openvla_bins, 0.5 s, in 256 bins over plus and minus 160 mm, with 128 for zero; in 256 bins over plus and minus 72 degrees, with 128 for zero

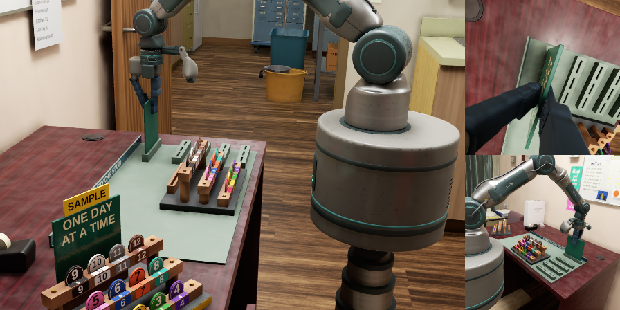R -234 -134 1708, -3 94 34, 99 8 -12, 4. Base. Camera 616, 3 -94 -35

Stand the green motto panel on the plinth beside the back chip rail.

130 106 116 128 131 129 1 128 128 128
